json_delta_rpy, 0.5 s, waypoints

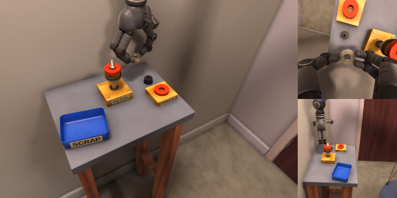R 863 -137 84, 0 0 -100, 7 100 0, 35, tips 0 -31 159, 15 27 160, -15 27 160. Camera 428 280 476, 47 -54 -70, -72 -69 5

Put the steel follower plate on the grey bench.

{"arm": {"position": {"x": 3.9, "y": -21.8, "z": -70.1}, "rotation": {"roll": 0.1, "pitch": -0.1, "yaw": 3.7}, "grip": 0.14, "thumb": {"thumb_x": 0.0, "thumb_y": 4.6, "thumb_z": -1.9}, "index": {"index_x": 0.0, "index_y": -3.6, "index_z": -1.2}, "middle": {"middle_x": 0.0, "middle_y": -5.0, "middle_z": -1.9}}}
